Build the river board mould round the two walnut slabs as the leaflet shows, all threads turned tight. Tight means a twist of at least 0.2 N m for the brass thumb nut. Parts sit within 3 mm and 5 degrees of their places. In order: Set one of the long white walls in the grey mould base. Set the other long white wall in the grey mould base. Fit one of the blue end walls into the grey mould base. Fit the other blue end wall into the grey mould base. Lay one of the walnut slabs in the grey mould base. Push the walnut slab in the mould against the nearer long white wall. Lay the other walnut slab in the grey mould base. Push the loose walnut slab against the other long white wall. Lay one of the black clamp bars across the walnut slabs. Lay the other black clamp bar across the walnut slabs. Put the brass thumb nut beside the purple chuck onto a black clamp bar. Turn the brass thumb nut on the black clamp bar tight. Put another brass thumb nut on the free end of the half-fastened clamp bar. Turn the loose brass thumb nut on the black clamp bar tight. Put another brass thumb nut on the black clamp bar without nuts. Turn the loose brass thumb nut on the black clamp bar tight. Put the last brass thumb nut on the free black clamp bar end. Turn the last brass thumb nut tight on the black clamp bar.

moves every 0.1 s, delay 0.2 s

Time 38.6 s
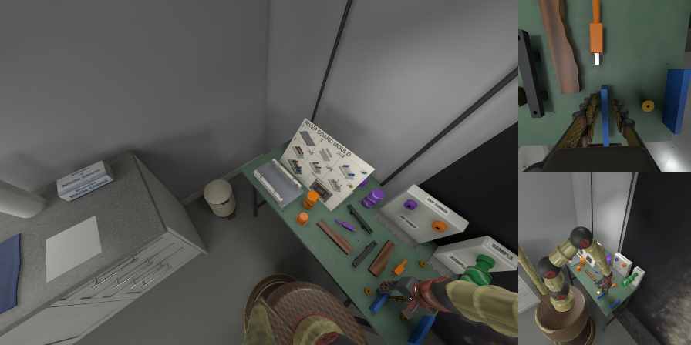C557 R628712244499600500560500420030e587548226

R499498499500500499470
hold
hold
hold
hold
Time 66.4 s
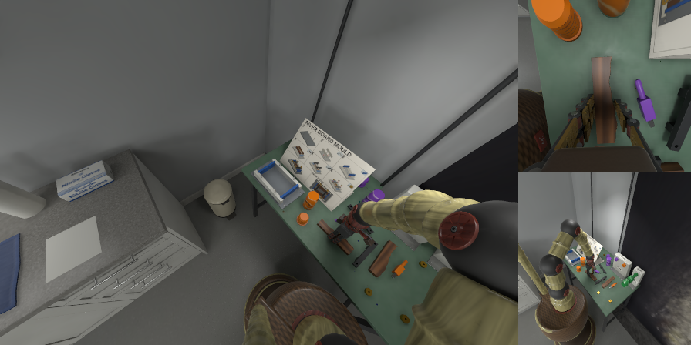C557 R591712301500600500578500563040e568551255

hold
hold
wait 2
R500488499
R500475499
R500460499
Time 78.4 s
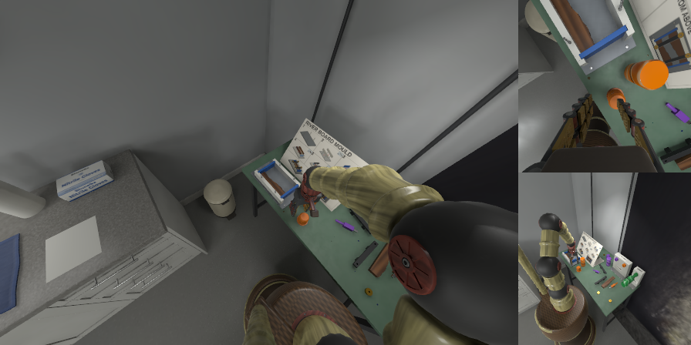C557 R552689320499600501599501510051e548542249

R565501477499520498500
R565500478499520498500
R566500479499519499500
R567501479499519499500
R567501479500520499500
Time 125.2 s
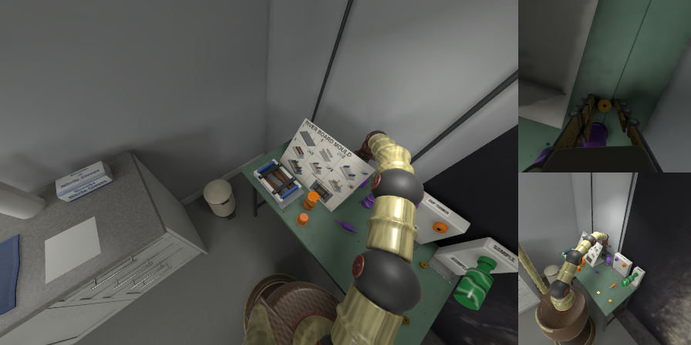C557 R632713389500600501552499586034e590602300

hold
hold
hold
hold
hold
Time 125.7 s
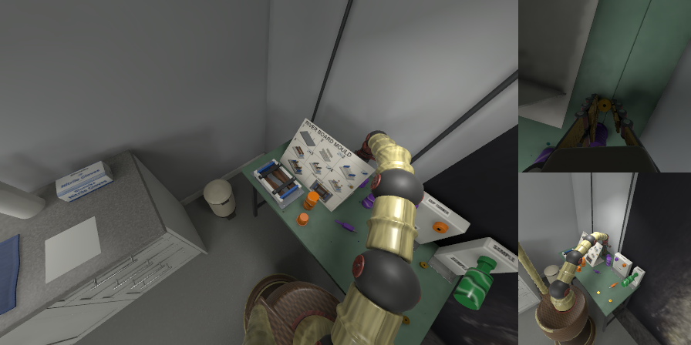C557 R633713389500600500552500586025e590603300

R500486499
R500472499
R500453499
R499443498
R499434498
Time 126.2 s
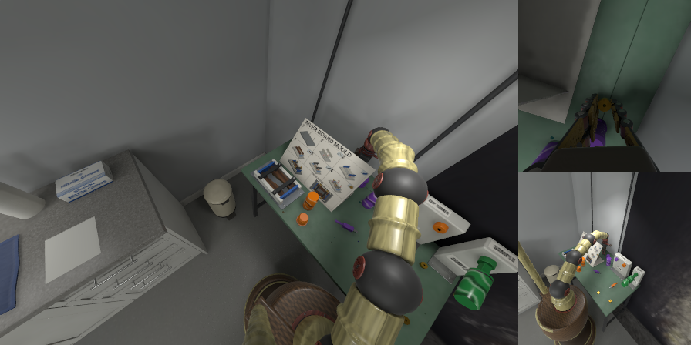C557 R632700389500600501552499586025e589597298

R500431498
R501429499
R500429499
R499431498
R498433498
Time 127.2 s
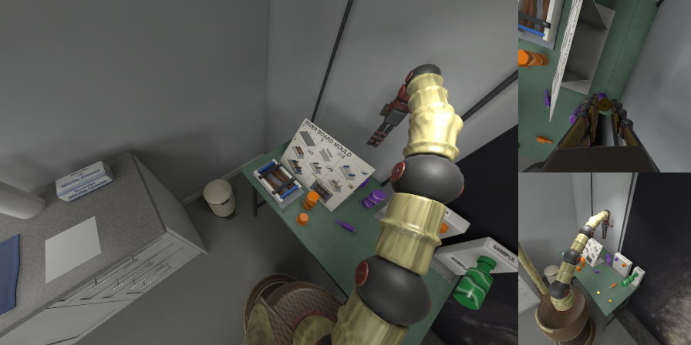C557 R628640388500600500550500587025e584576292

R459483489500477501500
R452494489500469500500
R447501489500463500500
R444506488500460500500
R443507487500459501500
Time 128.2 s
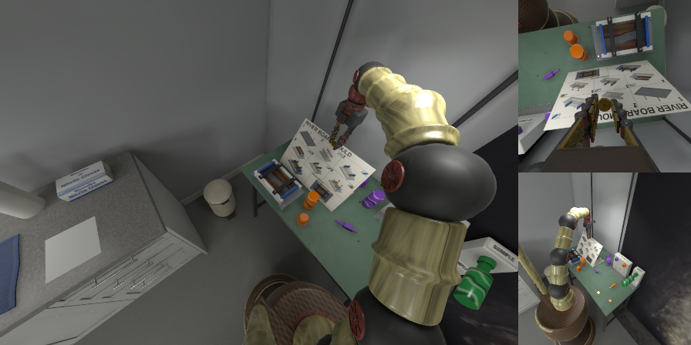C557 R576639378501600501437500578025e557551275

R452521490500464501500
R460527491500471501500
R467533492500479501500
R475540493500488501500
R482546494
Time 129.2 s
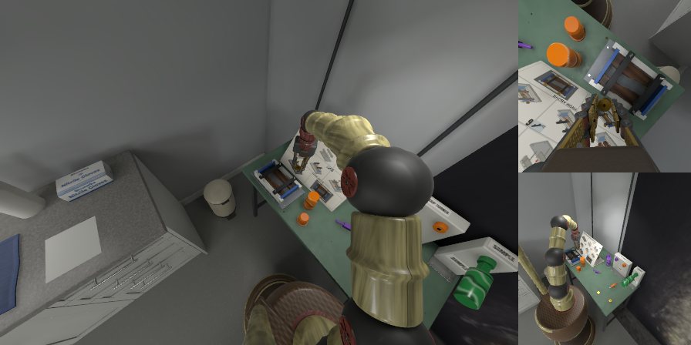C557 R547680373499600500404499527025e547559281

R500521498
R500510498
hold
hold
hold
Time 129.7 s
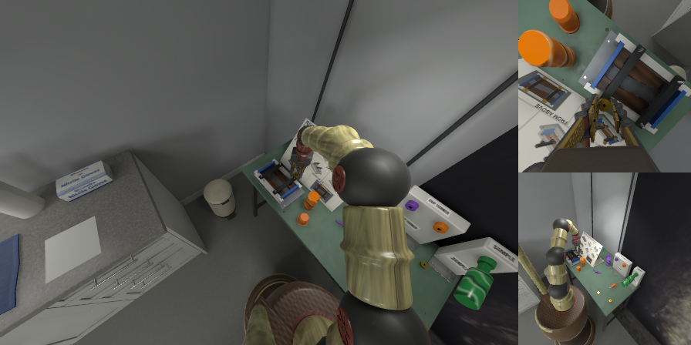C557 R547691373500600501404499527025e547563284

R501500499
R501502500
R501503500
R500503499
R500503498
R500503498
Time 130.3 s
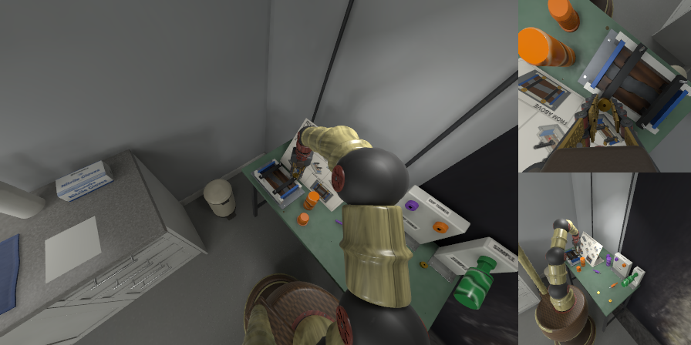C557 R547692373500600501404499527025e547564285

hold
R500500499
hold
hold
R500501498
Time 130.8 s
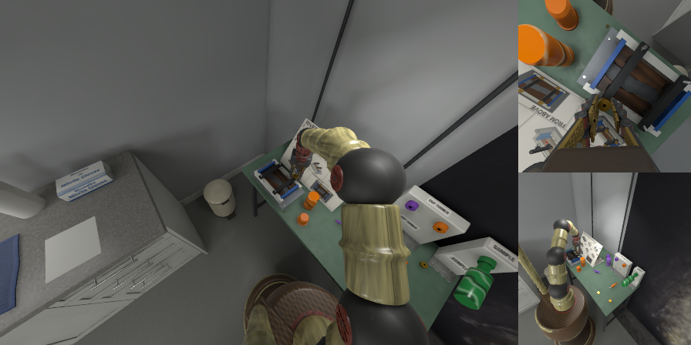C557 R547694373500600501404499527025e547565286

R500504498
R500504498
R500501499500504500500
R500500499500525500500
R500500499500547500500
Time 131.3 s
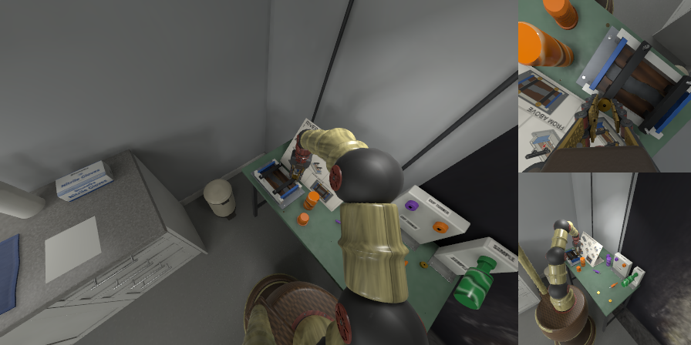C557 R547696373500600501404500527025e547566286

R500500499500559500500
R500500499500562500500
R500500499500563500500
R500500499500563500500
R500500499500562500500
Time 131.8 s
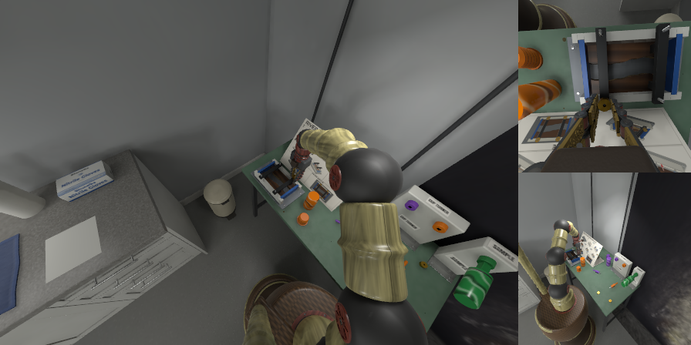C557 R547696374500600501460499592025e547566287

R500500499500562500500
R500500499500563500500
R500500499500563500500
R500500499500562500500
R500500499500562500500
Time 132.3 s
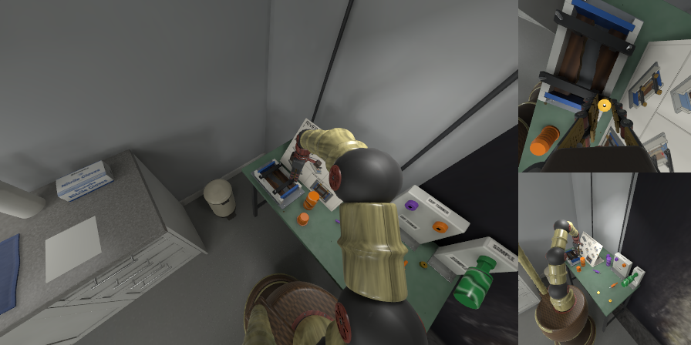C557 R547696374500600501565499576025e547566287

R500500499500562500500
R500500499500563500500
R500499499500563500500
R499499499501563500500
R499499499501562500500
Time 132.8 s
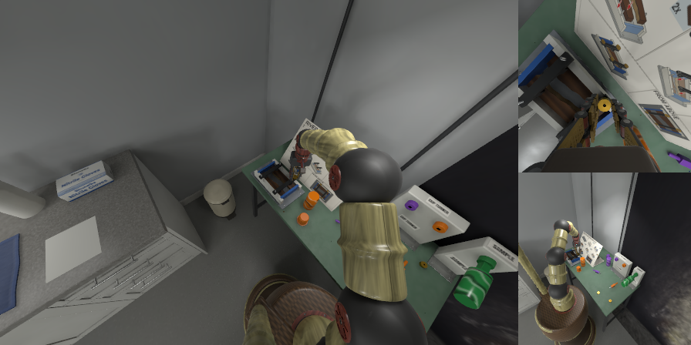C557 R547696374500600500597500475025e547566287

R499499499500562500500
R499499499500562500500
R499499499500563500500
R500499499500563500500
R500499499500563500500
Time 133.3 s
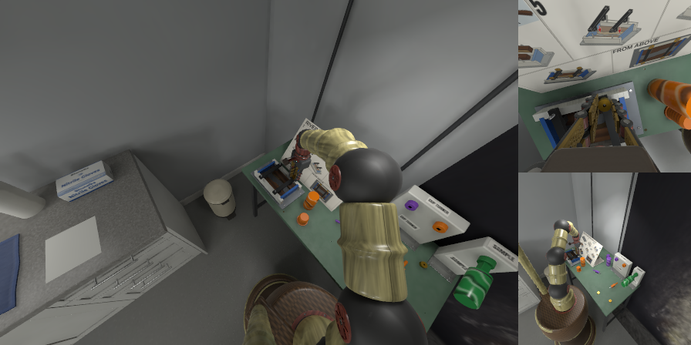C557 R547696373500600500509501400025e546566287

R500499499500562500500
R500499499500562500500
R500499499500562500500
R500499499500558500510
R500499499500538500509
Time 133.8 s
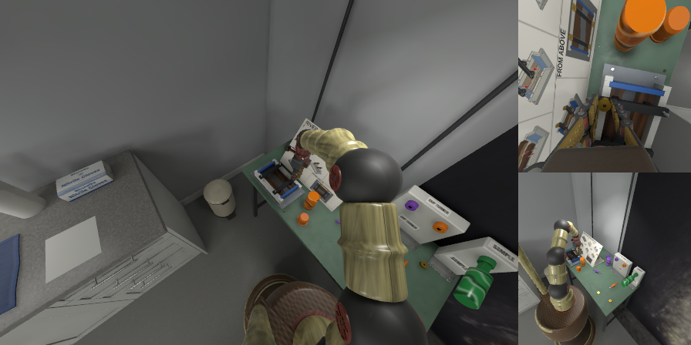C557 R547696373500600501420500439025e547566287

hold
R500499499500503500500
hold
hold
R500498498500496500500
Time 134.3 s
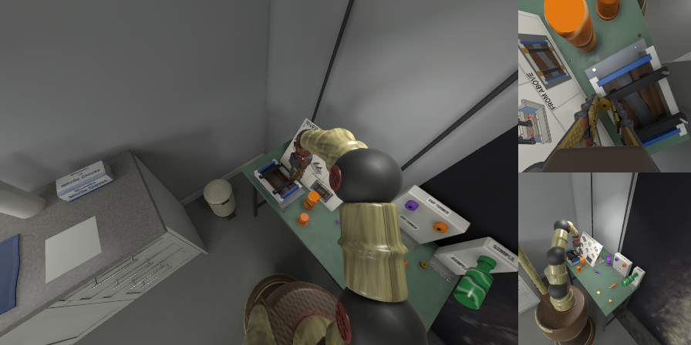C557 R547697373500600501402500480030e547566287

R500498498500475500500
R500498498500452500500
R500498498500440500500
R500499498501438500500
R500499498501438500500
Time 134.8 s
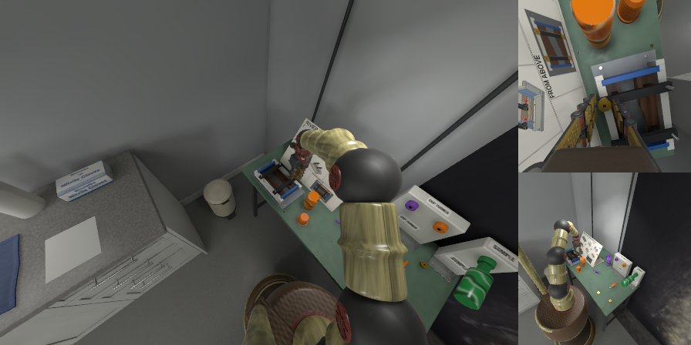C557 R547697373500600500421500439034e547566287

R500498498500438500500
R500497499500438500500
R500498499500438500500
R500498499500438500500
R500498498500438500500
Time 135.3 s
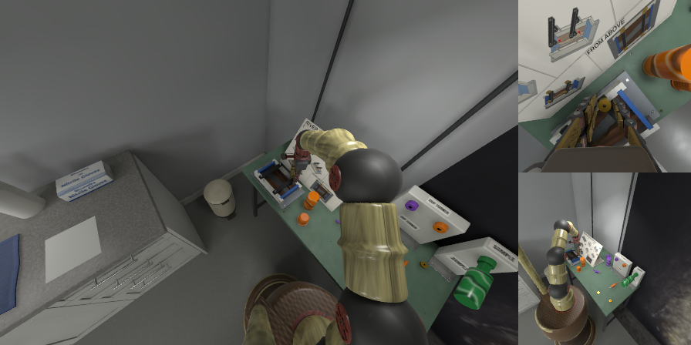C557 R547697373500600501521501402034e547566286

R500498498500438500500
R501498498500438500500
R501498499500438500500
R500498499500438500500
R500498499500438500500
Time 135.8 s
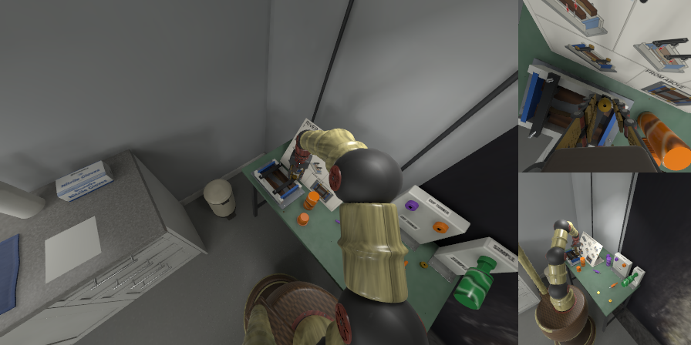C557 R547697373500600501597500476034e547566287

R500498499500438500500
R500498499500438500500
R500498498500438500500
R500498498500438500500
R500498498500438500500
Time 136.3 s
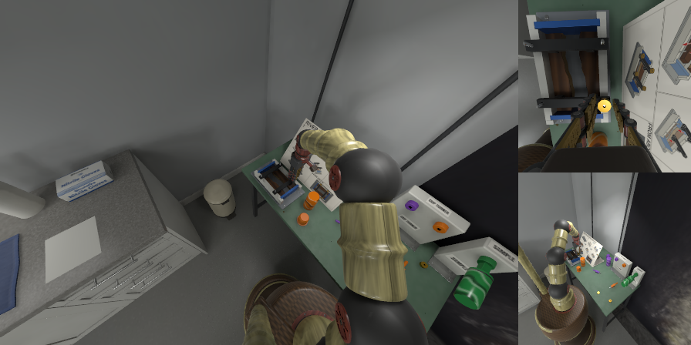C557 R547697373500600500563500577034e547566287

R500498499501438500500
R500498499501438500500
R500498499500438500500
R500498499500438500500
R500498499500438500500
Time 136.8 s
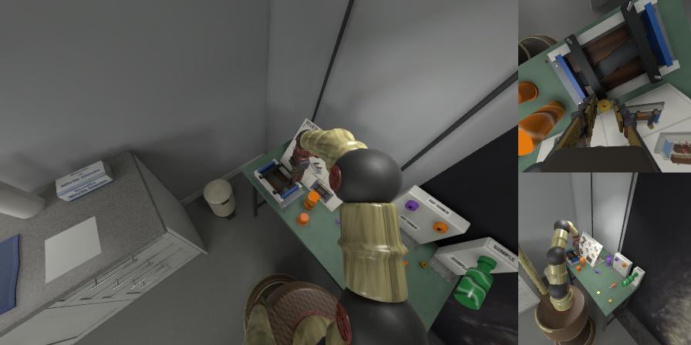C557 R547697373500600501458499591034e547566287

R500498498500442500466
R499498498500463500500
R499498498500485500500
R500498498
hold
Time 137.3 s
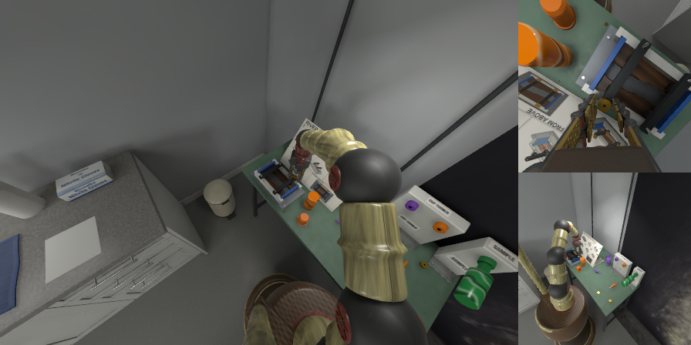C557 R547697373500600501403500524032e546566287

hold
hold
hold
hold
hold
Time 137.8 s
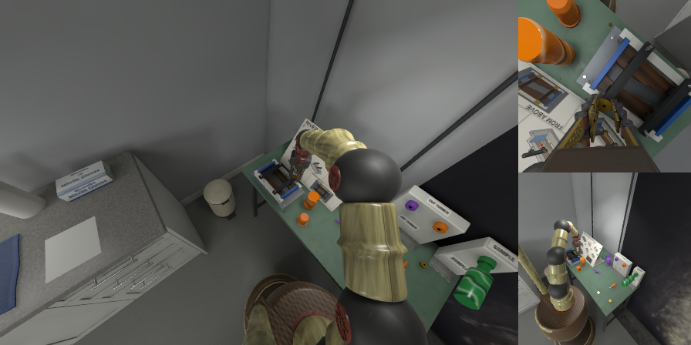C557 R547697373500600501403500523025e546566287

R500498499500525500500
R500498499500550500500
R500498499500562500500
R500498499500562500500
R500498499500562500500
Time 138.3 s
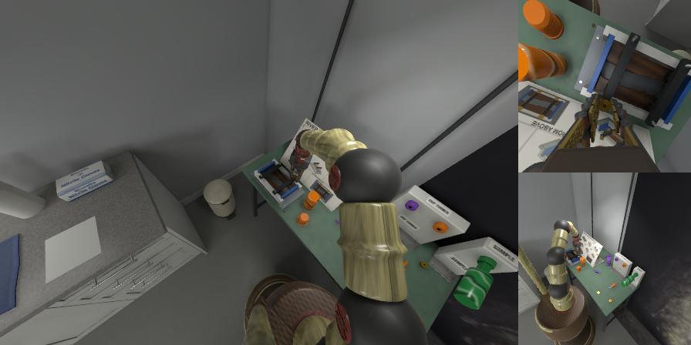C557 R547697373500600500423500564024e547566287

R500498499500562500500
R500498499500562500500
R500498499500562500500
R500498499500562500500
R500498499500562500500
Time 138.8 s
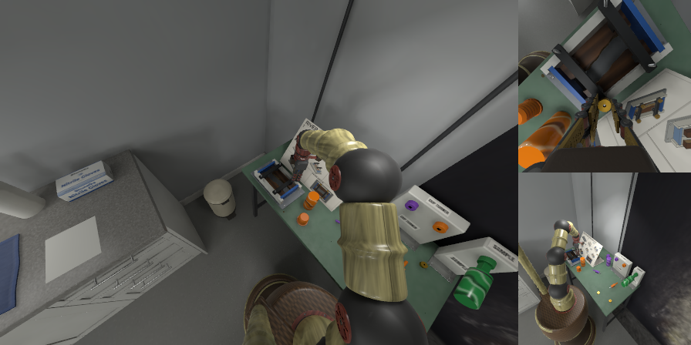C557 R547697373500600501524500597024e547566287

R500498499500562500500
R500497499500562500500
R500497499500562500500
R500497499500563500500
R499497499500563500500
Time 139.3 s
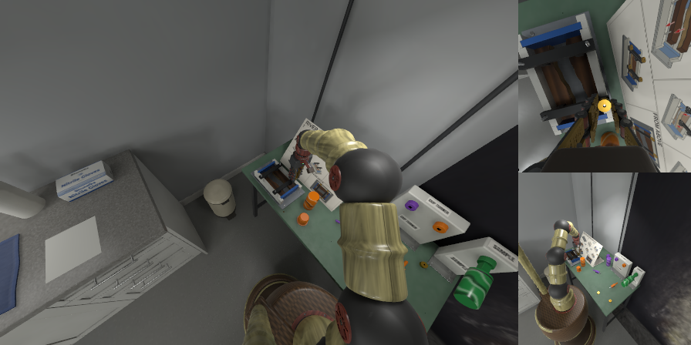C557 R547697373500600500598500520024e547566287

R499497499500562500500
R499497499500562500500
R500497499500562500500
R500497499500562499500
R500497499500562499500
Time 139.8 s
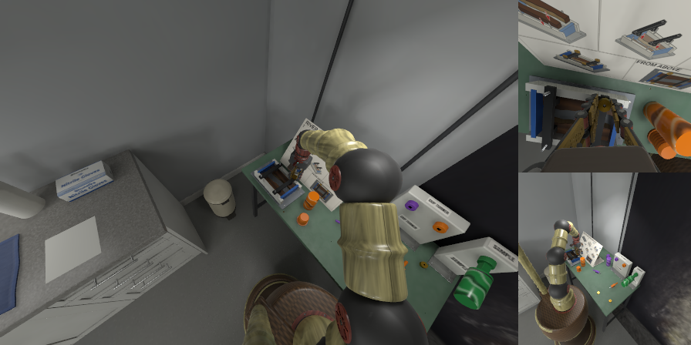C557 R547697373499600501560501420024e547566287

R500497499500562500500
R500497499500562500500
R500497499500562500500
R500497499500562500500
R500497499500562500500
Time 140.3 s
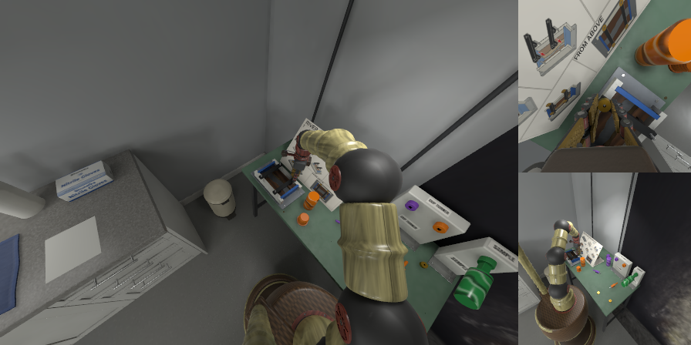C557 R547697373500600501455500411024e547566287

R500497499500558500510
R500497499500538500500
hold
hold
hold
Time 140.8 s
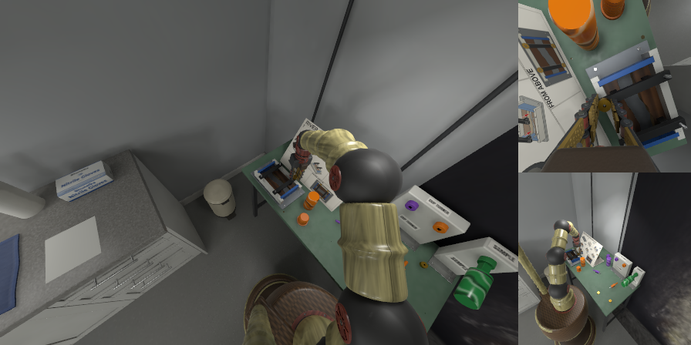C557 R547697373500600501402500480025e547566287

hold
R500499498500496500500
R500499498500475500500
R500498498500452500500
R500498498500441500500
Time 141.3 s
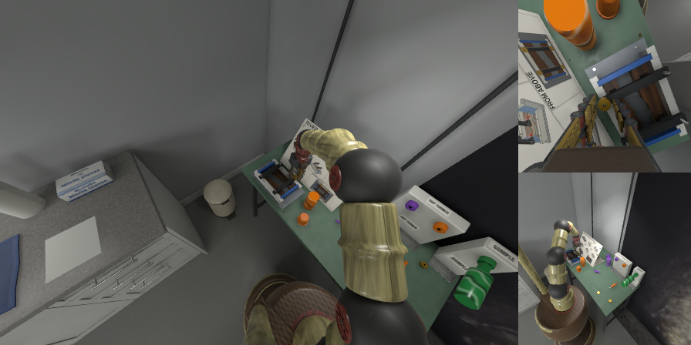C557 R547697373500600501403500474034e547566287

R500498498500439500500
R500498498500438500500
R500498498500438500500
R500498498500438500500
R500498498500438500500
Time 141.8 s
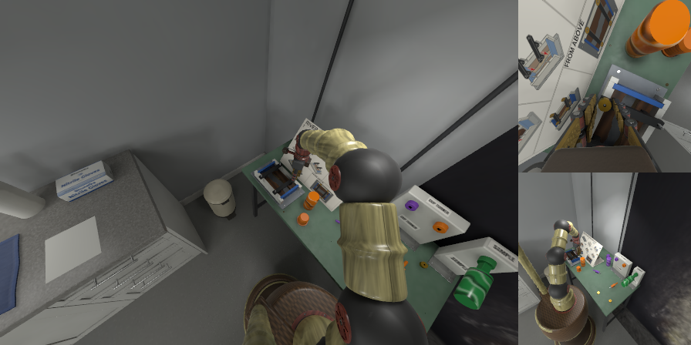C557 R547697373500600500476500403034e547566287

R500498498500438500500
R500498499500438501500
R500498499500438501500
R501498499501438500500
R501498498501438500500
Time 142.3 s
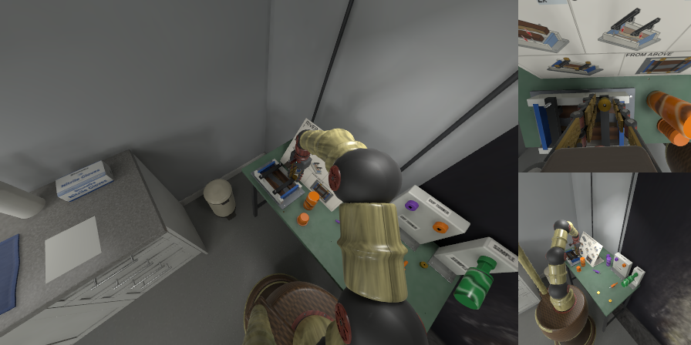C557 R547697373500600500577501436034e547566287

R500498498500438500500
R500498499500438500500
R500498499500437500500
R500498499500438500500
R500498499500438500500
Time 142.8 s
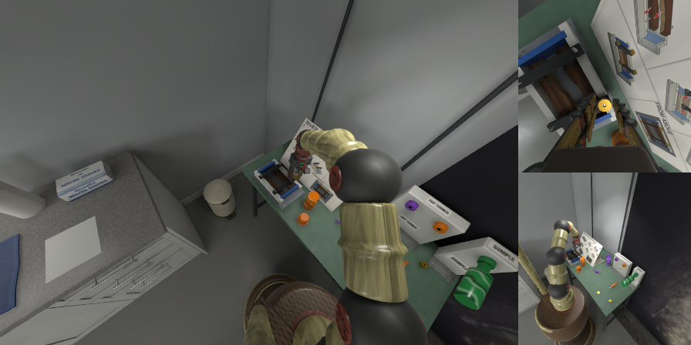C557 R547697373500600501591500542034e547566287

R500498499501438500500
R500498498501438500500
R500498498500438500500
R500498499500438500500
R500498499500438500500
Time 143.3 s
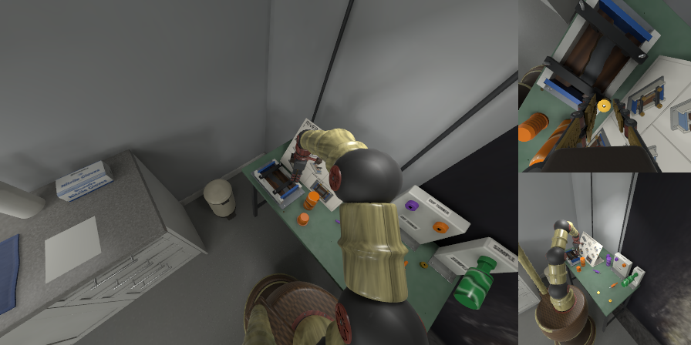C557 R547697373500600501501499600034e547566287

R500498498500438500500
R499498498500438500500
R499498498501442500465
R500498498501463500500
R501498498500485500500
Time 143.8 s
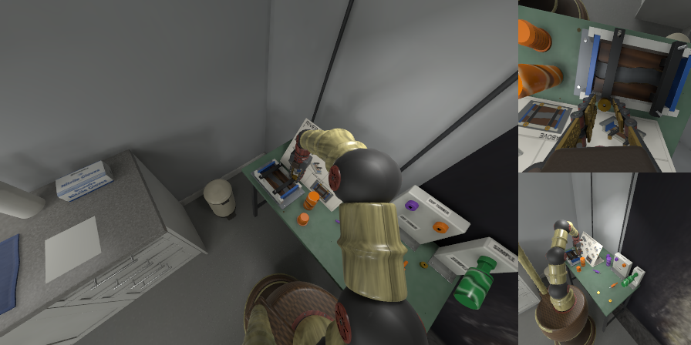C557 R547697373500600500411500545034e546566287

hold
hold
R500498499
hold
hold
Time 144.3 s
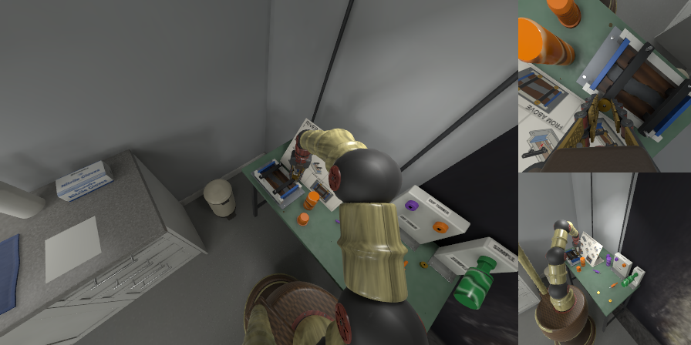C557 R547697373500600500403500523025e547566287

hold
hold
R500498499500525500500
R500498499500550500500
R500498499501562500500
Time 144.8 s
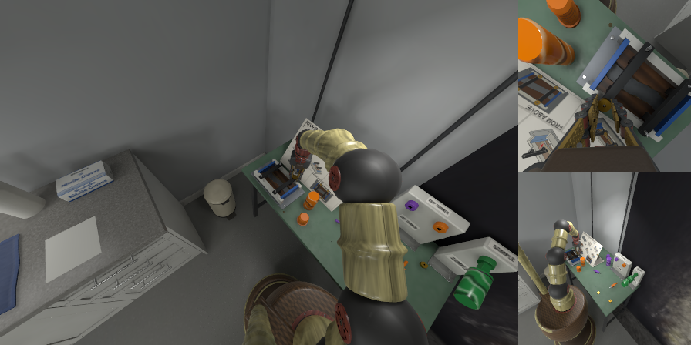C557 R547697373500600500403500526025e547566287

R500498499501562500500
R500498499500562500500
R500498499500562500500
R500498499500562500500
R500498499500562500500
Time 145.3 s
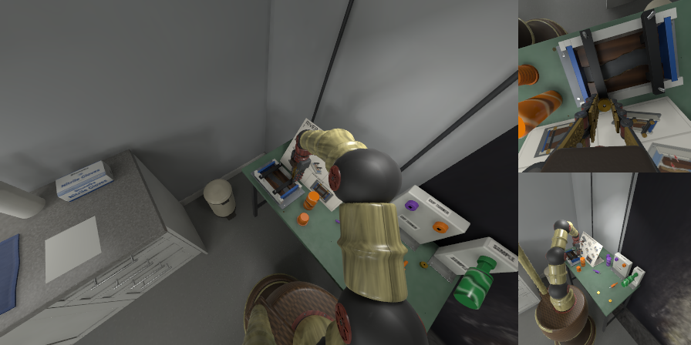C557 R547697373500600501480499598025e547566287

R500498499500562500500
R500498499500562500500
R500498498500562500500
R500498498500562500500
R500498498500563500500
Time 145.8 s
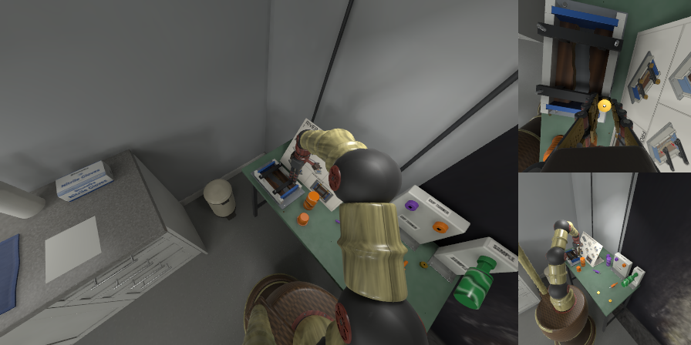C557 R547697373500600501579500561025e547566287

R500498498500563500500
R500498498500562500500
R499497498500562500500
R499497499500562500500
R499497499500562500500
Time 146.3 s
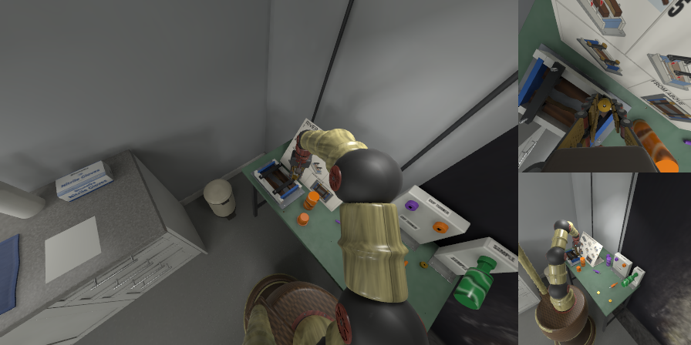C557 R547697373500600501589501455025e547566286

R499497499500562500500
R499497499500562500500
R499497499500562500500
R499497499500562500500
R499497499500562500500
